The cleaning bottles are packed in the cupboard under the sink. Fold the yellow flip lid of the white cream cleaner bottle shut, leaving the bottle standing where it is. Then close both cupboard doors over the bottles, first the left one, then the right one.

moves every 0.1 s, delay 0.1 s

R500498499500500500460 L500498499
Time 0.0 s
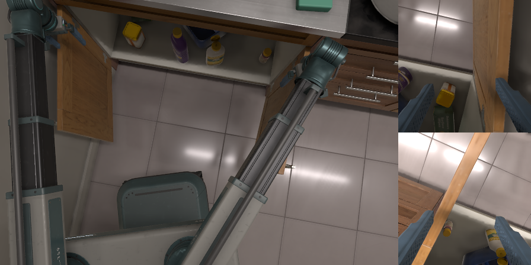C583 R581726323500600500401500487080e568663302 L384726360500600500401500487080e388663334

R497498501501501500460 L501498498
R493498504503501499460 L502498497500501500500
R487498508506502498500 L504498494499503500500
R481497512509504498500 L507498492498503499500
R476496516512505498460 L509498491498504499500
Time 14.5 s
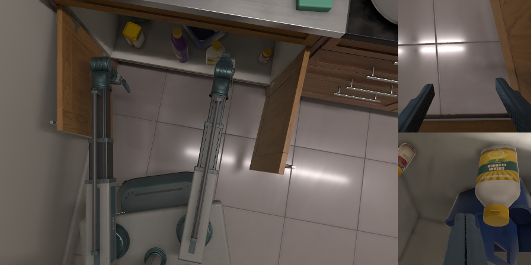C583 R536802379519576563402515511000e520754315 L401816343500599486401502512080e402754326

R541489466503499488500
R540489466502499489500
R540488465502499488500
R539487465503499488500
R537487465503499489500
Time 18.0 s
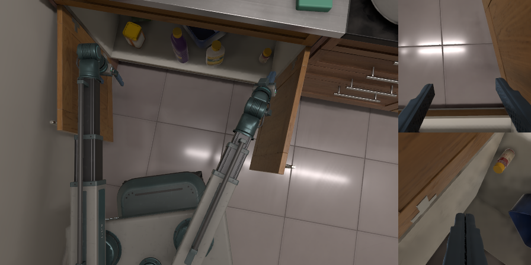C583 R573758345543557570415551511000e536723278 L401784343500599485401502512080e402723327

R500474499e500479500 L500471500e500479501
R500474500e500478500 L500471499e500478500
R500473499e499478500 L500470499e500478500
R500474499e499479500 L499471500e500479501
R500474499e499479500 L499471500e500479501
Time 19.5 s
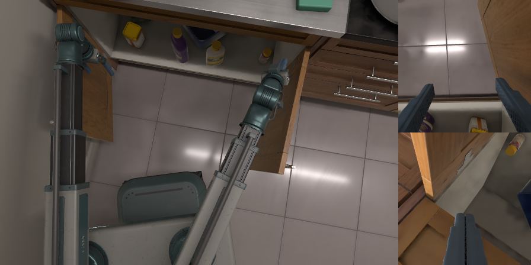C583 R573728345542559569414550510000e537691279 L401753343500599486401502512080e402691326

R500498498 L500499500501500500460
R503496493501500499500 L499499499502501501460
R508494487501500497500 L497499498505501502460
R514493481501499496500 L495500499508502503460
R519491477502498495500 L494499500511503504460
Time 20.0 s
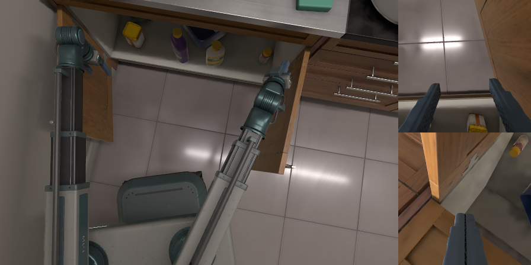C583 R577727340544556570416553510000e538691274 L400754343497600493401498514049e403691322

R523489471503498495500 L493498501514503504460
R525490465502498495500 L491496501515504505465
R527493460501498497500 L489494502517504506500
R527497459500498499500 L489491503517504506500
R525502458499498501500 L489488502517504506500
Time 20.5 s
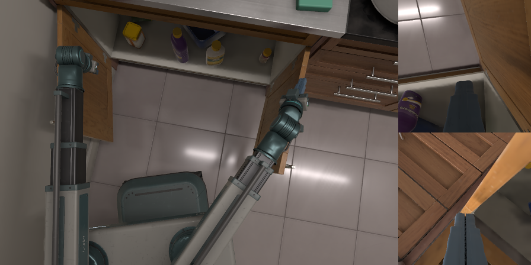C583 R591724321544551574419558508000e548691255 L395752345488597522403484519000e403691305

R522507457497497504500 L489486502517505506500
R518512456495496506500 L489483501517505505500
R514516456493495509500 L489481501517505505500
R509517456493494511500 L489479500517505506500
R504517455493493512500 L489476498517505506500
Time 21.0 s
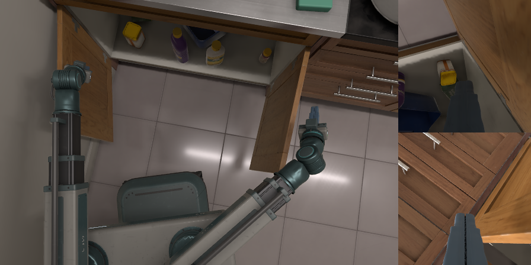C583 R600731297530563572412546496000e561691237 L389743346482583553408467520000e402691287

R499516456493491512500 L488474496517505506500
R495513459493491512500 L487473494517505505500
R493511462494491512500 L485471490517505505500
R491509464494491512500 L481470486516504506500
R492506470495492510500 L478475482513504505500
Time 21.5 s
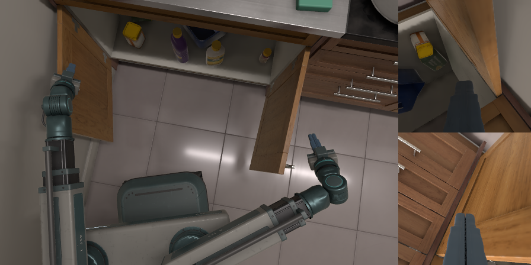C583 R597738275502574567406524476000e573691223 L381729341481560578414452516000e397691267

R493505475495493508500 L475481479510503504500
R494503482496495506500 L474489478505502502500
R496501488498497504500 L474497477
R498500494 L472507473496501498500
L472515469492502495500
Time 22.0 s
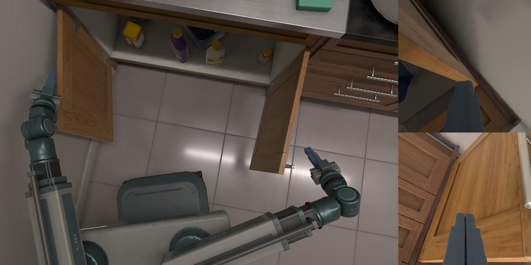C583 R595740267489577563406513467000e578691218 L365726327484556581415450517000e385691253

R499499500499500500500 L477520467489504492500
L483521467488506491500
R500499500 L490519471489506491500
L496514477491506491500
L501509483494505493500
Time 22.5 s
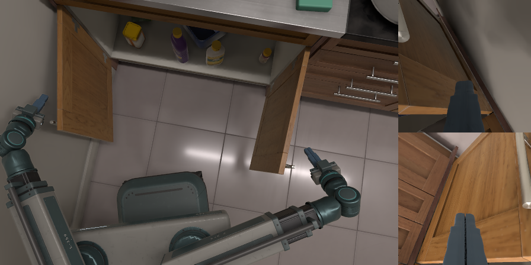C583 R595740267489578562406513467000e578691218 L359735312501571571411468533000e371691246

L505506489496503495500
L512503494497504494500
L518501498498505493500
L521500500499505493500
L523499500499505494500
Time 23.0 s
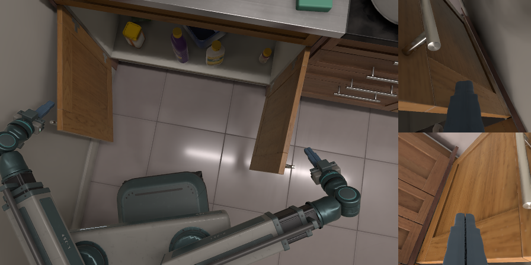C583 R595740267489578562406513467000e578691219 L366737309515573566411480542000e369691246

L522500500499506494500
L524500501498506494500
L529500503498507494500
L535499505498508494500
L541499508497508494500
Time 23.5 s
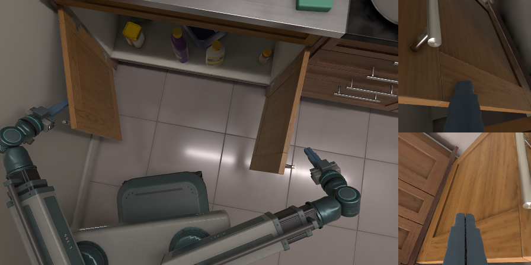C583 R595740267489578562406513467000e578691218 L381737311530574560416491553000e373691250

L545499511497508494500
L546499513497508495500
L544499515498506496500
L544499519498504497500
L543499522499503498500
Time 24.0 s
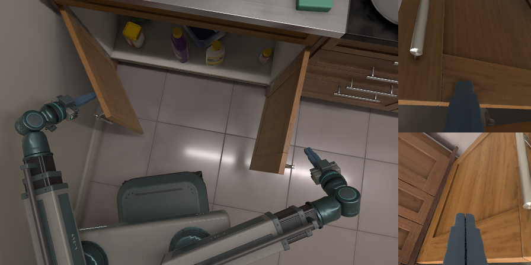C583 R595740267489578562406513467000e578691218 L409737320544574551423501564000e386691262

L541499524500502498500
L539499526500501498500
L538499529500500499500
L536499531500499500500
L535499534501498500500
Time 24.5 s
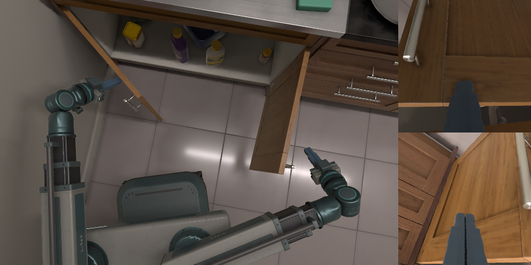C583 R595740267489578562406513467000e578691218 L431737336544574551423502564000e403691277

L533498535501498500500
L529498535501497500500
L525499536502497501500
L522499535502497502500
L519499533502497501500
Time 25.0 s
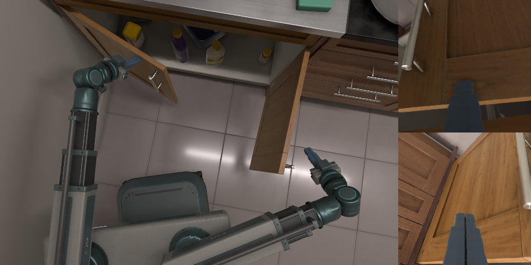C583 R595740267489578562406513467000e578691218 L445737354540574554420499560000e418691295

L516498530502498501500
L513498528502498501500
L510499524501498501500
L509499521501499501500
L507498519501499501500
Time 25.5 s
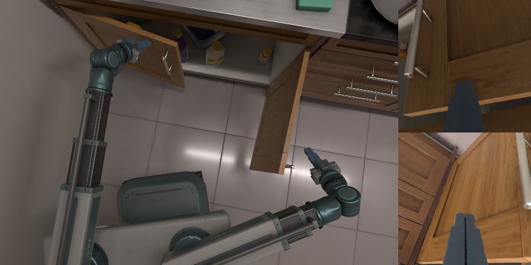C583 R595740267489578562406513467000e578691218 L452737369536574557418496557000e426691308

L505498516501499501500
L502499509
hold
hold
L499498499
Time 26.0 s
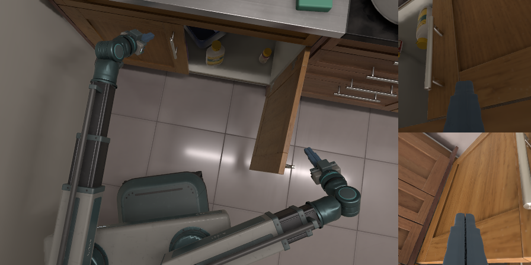C583 R595740267489578562406513467000e578691218 L453737374535574558418495556000e428691312

hold
hold
hold
L499498499
hold
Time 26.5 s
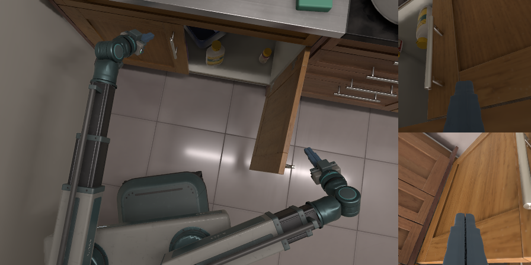C583 R595740267489578562406513467000e578691218 L453737374535574558418495556000e428691312

hold
hold
L501499507501499500500
L503499514
L504499516501500501500
